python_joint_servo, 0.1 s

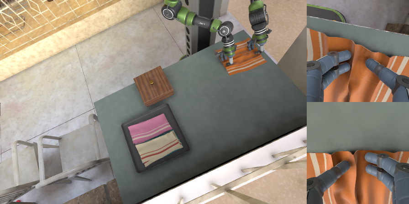R joints -37 -21 107 -30 -57 -130, 342 -80 16, 0 0 -100, -100 5 0, 25, tips 0 -22 144, 12 20 145, -12 20 145. L joints -29 -21 108 -26 -54 -137, 359 114 16, 0 0 -100, 100 9 0, 25, tips 0 22 144, 12 -20 145, -12 -20 145. Torso joints 720. Base. Camera 884 -607 1081, -43 -2 -90, 39 90 -20
right.servo_j([-0.649, -0.369, 1.875, -0.517, -0.995, -2.273])
right.gripper.move(0.025)
right.move_thumb(0.000, -0.022, 0.144)
right.move_index(0.012, 0.020, 0.145)
right.move_middle(-0.012, 0.020, 0.145)
left.servo_j([-0.498, -0.374, 1.879, -0.452, -0.946, -2.395])
left.gripper.move(0.025)
left.move_thumb(0.000, 0.022, 0.144)
left.move_index(0.012, -0.020, 0.145)
left.move_middle(-0.012, -0.020, 0.145)
torso.move(0.720)
base.move(0.000, 0.000, 0.000)

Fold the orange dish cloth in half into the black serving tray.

right.servo_j([-0.648, -0.368, 1.865, -0.516, -0.991, -2.271])
right.gripper.move(0.044)
right.move_thumb(0.000, -0.030, 0.147)
right.move_index(0.012, 0.029, 0.148)
right.move_middle(-0.012, 0.028, 0.148)
left.servo_j([-0.497, -0.374, 1.870, -0.452, -0.942, -2.393])
left.gripper.move(0.045)
left.move_thumb(0.000, 0.032, 0.146)
left.move_index(0.012, -0.031, 0.147)
left.move_middle(-0.012, -0.030, 0.148)
